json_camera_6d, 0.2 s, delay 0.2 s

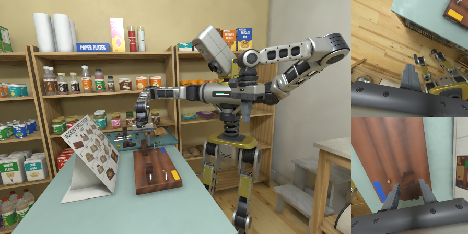R -175 152 1011, 4 98 21, -97 9 -23, 44. L 257 7 663, 5 98 20, -43 -16 89, 0. Base. Camera 439, -4 -98 -20
{"right": {"position": [-0.175, 0.152, 1.011], "rotation": [0.244, 0.190, -0.951, -0.969, 0.091, -0.230], "gripper": 0.044}, "left": {"position": [0.257, 0.007, 0.663], "rotation": [-0.904, 0.125, -0.409, -0.426, -0.162, 0.890], "gripper": 0.000}, "base": [0.000, 0.000, 0.000]}

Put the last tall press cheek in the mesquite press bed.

{"right": {"position": [-0.176, 0.133, 1.008], "rotation": [0.244, 0.190, -0.951, -0.969, 0.092, -0.230], "gripper": 0.044}, "left": {"position": [0.257, 0.007, 0.663], "rotation": [-0.904, 0.125, -0.409, -0.425, -0.162, 0.890], "gripper": 0.000}, "base": [0.000, 0.000, 0.000]}
